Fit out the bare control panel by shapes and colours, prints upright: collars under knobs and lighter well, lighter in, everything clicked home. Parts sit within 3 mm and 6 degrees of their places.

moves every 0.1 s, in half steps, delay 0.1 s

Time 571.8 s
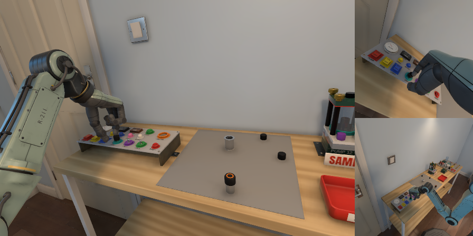C521 R434557395500600501542499591012t519534649i520579650m509552584r487548578e411552298

R499540497m500500503
R498540496m500501503
hold
hold
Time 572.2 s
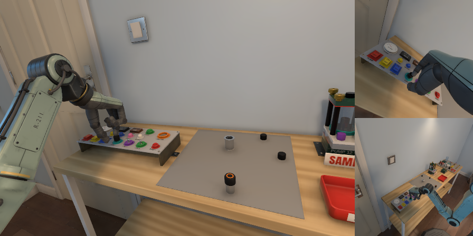C521 R434558396501600505543495590011t519534649i521578650m508551588r487548580e410552296

R500516496t500497500i499504501
R508496495i499505501m500500501
R542484501t500498500
R576476504
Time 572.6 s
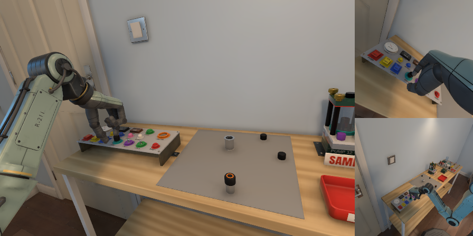C521 R435557395500600502542498591015t519532649i520580650m508552589r487548580e411552297

R596482503i500499500
R604492505
R605498506
R605500506
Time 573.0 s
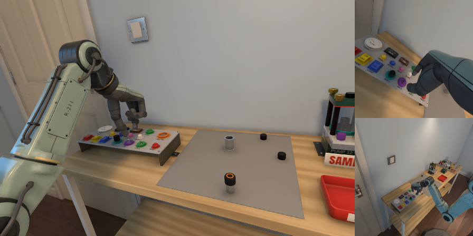C521 R454554396499600500542500591016t519531649i520581650m508552590r487548580e416551307

R605500506
R605500504
R605500504
R604500505
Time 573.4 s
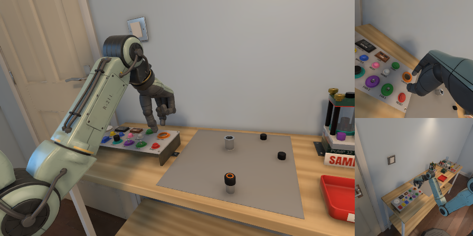C521 R478554397499600500542500591016t519531649i520581650m508552590r487548580e427548314

R604500505
R604500505
R605500506
R605498506
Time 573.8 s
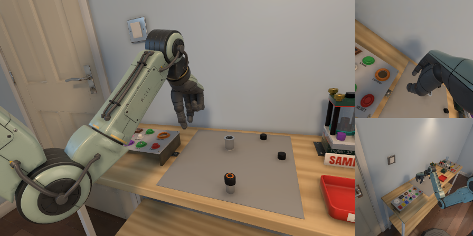C521 R501554398499600500542501591016t519531649i520581650m508552590r487548580e440544320

R604498505
R604500505
R604500505
R604500505
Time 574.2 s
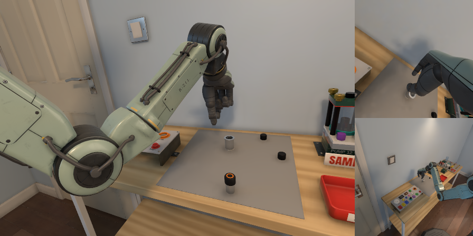C521 R524554399499600500542501591016t519531649i520581650m508552590r487548580e454536325

R603504507
R603510507
R591522507
R578536505
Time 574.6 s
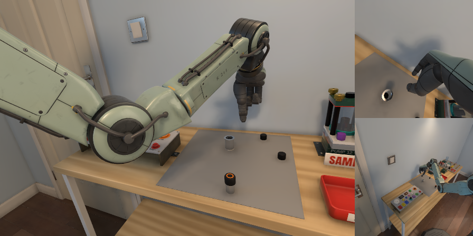C521 R547555399499600500542501591016t519531649i520581650m508552590r487548580e470524328

R556548503
R533554505
R514550504
R503538502
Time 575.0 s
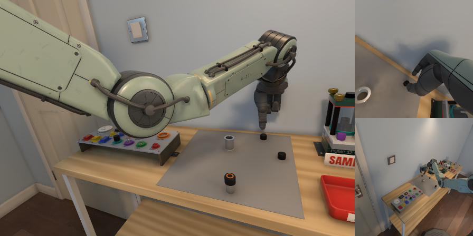C521 R561565400499600500542501591016t519531649i520581650m508552590r487548580e478516330

R499522502
hold
R499502502
hold
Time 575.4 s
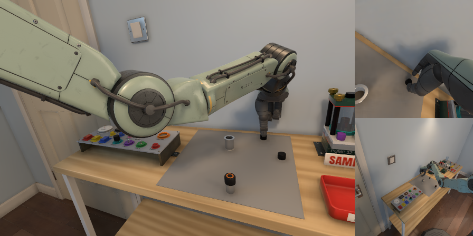C521 R561570400500600500542500591016t519531649i520581650m508552590r487548580e478517330

hold
hold
R498508499
R498518499
R499524497
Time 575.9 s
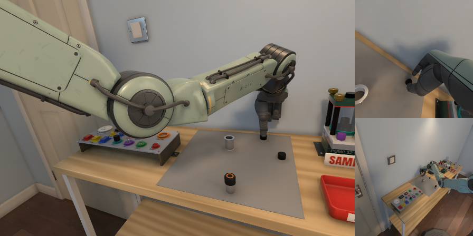C521 R561571400500600500542500591016t519531649i520581650m508552590r487548580e477517330

R501520498
R501512498
hold
hold
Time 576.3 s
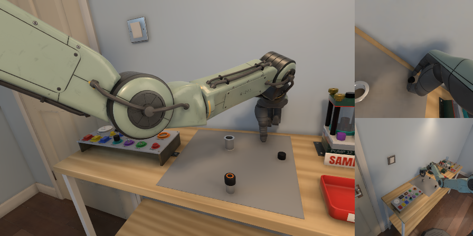C521 R561575400500600500542500591016t519531649i520581650m508552590r487548580e477517329

hold
Rt500502500i500497500
Rt500505500i501493500
hold
Rt500504500i501493500
